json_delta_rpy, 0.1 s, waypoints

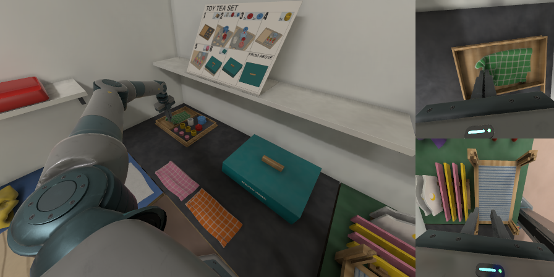R 393 -389 982, 0 3 -100, -98 21 1, 36. L 612 782 804, 16 8 -98, 98 -8 16, 3. Base. Head 38 42. Camera 120 52 1377, 58 46 -67, 62 -79 0

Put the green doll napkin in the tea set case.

{"right": {"position": {"x": 0.1, "y": -0.6, "z": -0.6}, "rotation": {"roll": 0.3, "pitch": -0.6, "yaw": 0.0}}, "left": {"position": {"x": -3.9, "y": -0.1, "z": -8.5}, "rotation": {"roll": 0.6, "pitch": 3.6, "yaw": -0.1}, "grip": 0.00}, "base": {"forward": -0.6, "left": 0.3, "turn_left": 0.0}, "head": {"pan": -0.9, "tilt": 0.1}}
